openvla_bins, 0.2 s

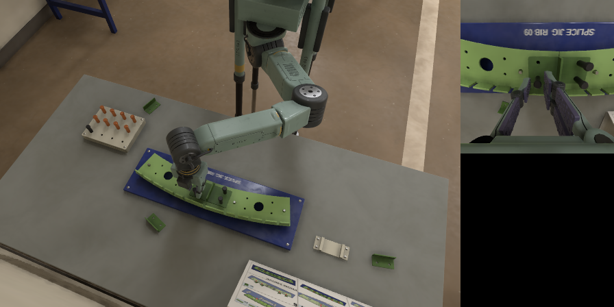R -107 103 962, 1 49 87, 93 31 -18, 24. Base. Camera 1823, -3 -50 -87

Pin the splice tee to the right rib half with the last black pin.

119 116 119 128 128 128 52 128 128 128
